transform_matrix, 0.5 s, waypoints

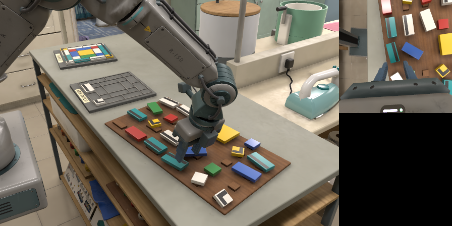R 505 -184 67, -8 33 -94, 99 17 -3, 43. Base. Camera 158 -732 561, 41 76 -51, 88 -48 0
matrix: -0.148 0.986 -0.081 0.505 0.930 0.167 0.328 -0.184 0.337 -0.027 -0.941 0.067; gripper: 0.043
base: 0.000 0.000 0.000

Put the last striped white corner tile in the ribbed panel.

matrix: -0.173 0.980 -0.100 0.528 0.895 0.199 0.399 -0.327 0.411 -0.020 -0.911 0.052
